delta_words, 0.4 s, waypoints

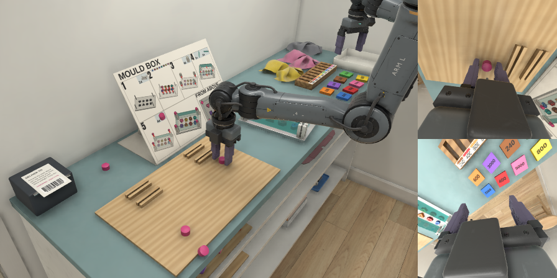R 565 457 1312, 0 100 0, 93 0 37, 94. L 45 629 817, 0 100 0, -78 0 62, 37. Base. Camera 655, 0 57 82, 100 -1 0

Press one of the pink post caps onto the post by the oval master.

R right 0 L down 3 close 37 B500500500
